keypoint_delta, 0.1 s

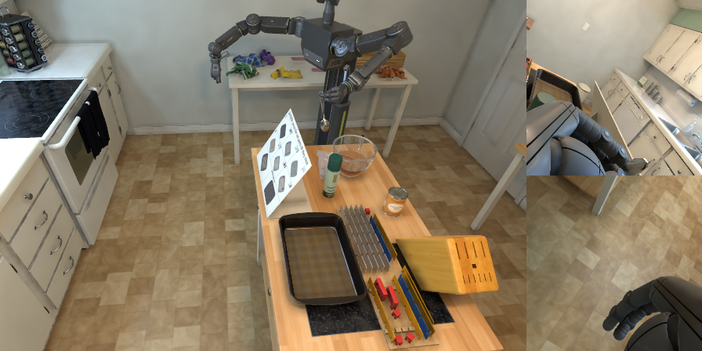R -265 912 2073, 3 85 52, -2 52 -85, 30, tips 13 18 105, 20 60 105, 5 61 105, -8 34 55, -18 33 50. L 281 653 1332, -98 20 -9, -9 -3 100, 0, tips 13 -33 103, 19 -42 105, 5 -43 105, -9 -36 47, -18 -36 43. Base. Camera 1894, 2 64 77, 100 -3 0

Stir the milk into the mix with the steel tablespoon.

R500500500500498504500502496t500500500m500499501r500500500l500500500 L537475466500501495501501495t504469482i494523485m498516489r500500500l500500500 B500500500
